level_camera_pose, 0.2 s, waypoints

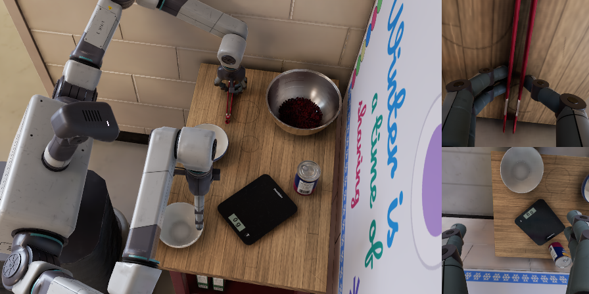R -54 1170 562, 0 100 0, 5 0 100, 126, tips 0 -75 146, 12 74 147, -12 74 147. L 27 1456 1111, 0 99 14, -100 0 4, 17, tips 0 17 145, 12 -16 146, -12 -18 146. Camera 1474, 0 86 52, 100 1 0
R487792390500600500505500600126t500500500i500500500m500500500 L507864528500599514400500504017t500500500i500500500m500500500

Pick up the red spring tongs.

L507864528500599514400500504005t500498500m500501499
